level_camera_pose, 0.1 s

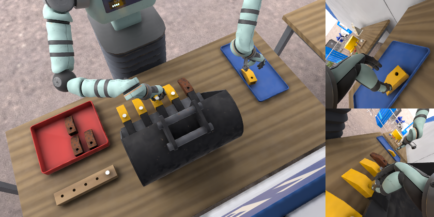R -67 936 511, 0 100 0, 89 0 45, 10, tips 13 27 104, 20 50 106, 5 49 105. L 385 964 677, 0 100 0, -97 0 -23, 52, tips 12 -7 105, 17 -71 106, 3 -71 105. Base. Camera 1051, -4 90 44, 100 4 0
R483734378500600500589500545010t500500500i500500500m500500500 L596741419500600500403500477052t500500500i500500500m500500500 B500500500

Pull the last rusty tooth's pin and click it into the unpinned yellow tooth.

R483734378500600500589500545000t501515495i498490497m500494497 L596741419500600500403500477053t500501500
